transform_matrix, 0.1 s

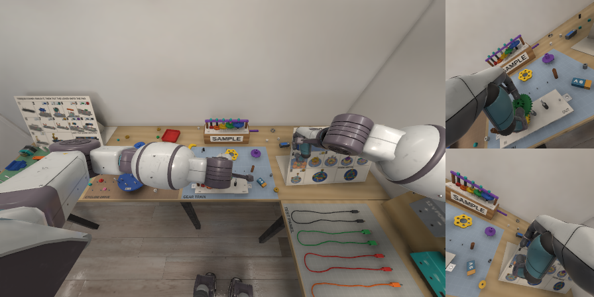R 546 -230 228, 0 0 -100, 100 0 0, 10, tips 24 37 133, 26 80 135, 9 54 93. L 469 54 108, 1 0 -100, -99 -15 -1, 12, tips 24 -32 134, 27 -75 135, 9 -55 83. Base. Head 9 50. Camera 124 11 710, 64 10 -76, 15 -99 0
right matrix: -0.004 1.000 0.000 0.546 1.000 0.004 0.000 -0.230 0.000 0.000 -1.000 0.228; gripper: 0.010; thumb: 0.024 0.037 0.133; index: 0.026 0.080 0.135; middle: 0.009 0.054 0.093
left matrix: 0.145 -0.989 0.010 0.469 -0.989 -0.145 -0.002 0.054 0.003 -0.010 -1.000 0.108; gripper: 0.012; thumb: 0.024 -0.032 0.134; index: 0.027 -0.075 0.135; middle: 0.009 -0.055 0.083
base: 0.000 0.000 0.000
head: 0.150 0.871

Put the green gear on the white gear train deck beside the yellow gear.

right matrix: -0.004 1.000 0.001 0.546 1.000 0.004 0.001 -0.230 0.001 0.001 -1.000 0.228; index: 0.026 0.079 0.135
left matrix: 0.145 -0.989 0.012 0.467 -0.989 -0.145 -0.004 0.049 0.005 -0.011 -1.000 0.099; gripper: 0.010; thumb: 0.023 -0.033 0.133; index: 0.027 -0.072 0.133
